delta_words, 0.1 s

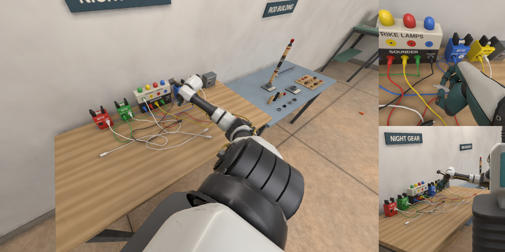R -62 545 643, -34 93 -13, -6 12 99, 1, tips 17 35 107, 20 56 108, 6 45 63, -10 43 56, -22 41 51. Base. Head -51 49. Camera 627, 1 76 65, 100 -1 0

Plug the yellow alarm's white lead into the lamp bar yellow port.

R left 30 up 11 near 7 tipnear 2 cw 18 tipleft 2 close 1t501513493i501488493m500500500r500500500l501499501 B500500500
